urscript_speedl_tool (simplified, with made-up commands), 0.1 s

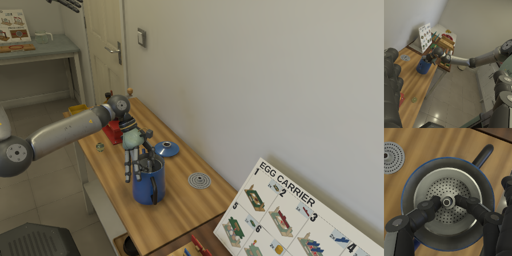R -109 638 735, 45 85 -27, -48 -3 -87, 14, tips 0 -17 144, 23 78 145, 0 15 146, -23 87 141. L -529 182 1226, 63 12 -77, -67 -43 -61, 126, tips 0 76 145, 23 -74 147, 0 -74 147, -23 -74 147. Base. Camera 773, 4 54 84, 100 -7 0

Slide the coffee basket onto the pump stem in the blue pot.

right: speedl(in_tool([0.006, 0.000, -0.010, 0.00, 0.00, 0.00]), a=5)
right: rq_move(255)
right: set_thumb([0.000, -0.080, 0.040])
right: set_index([0.000, 0.000, 0.000])
right: set_middle([0.000, 0.120, 0.060])
right: set_ring([0.000, 0.000, 0.000])
left: speedl(in_tool([0.000, 0.000, 0.000, 0.00, 0.00, 0.00]), a=5)
left: rq_move(0)
left: set_thumb([0.000, 0.000, 0.000])
left: set_index([0.000, 0.000, 0.000])
left: set_middle([0.000, 0.000, 0.000])
left: set_ring([0.000, 0.000, 0.000])
set_base([0.000, 0.000, 0.00])
